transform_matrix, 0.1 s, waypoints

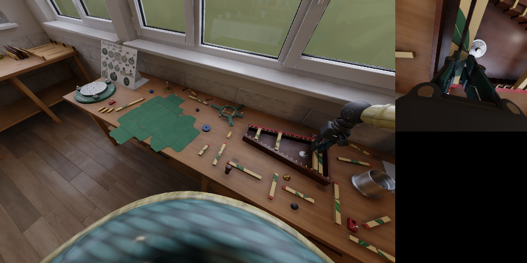R 679 -465 798, 0 0 -100, 25 97 -1, 16. Base. Head 15 49. Camera 125 19 1394, 63 17 -76, 26 -97 0
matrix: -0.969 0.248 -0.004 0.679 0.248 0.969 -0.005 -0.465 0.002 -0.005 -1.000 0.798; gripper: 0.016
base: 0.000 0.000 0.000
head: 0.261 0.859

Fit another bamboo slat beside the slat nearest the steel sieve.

matrix: -0.969 0.247 -0.013 0.679 0.247 0.969 -0.006 -0.466 0.011 -0.009 -1.000 0.797; gripper: 0.026
base: 0.001 0.000 0.001
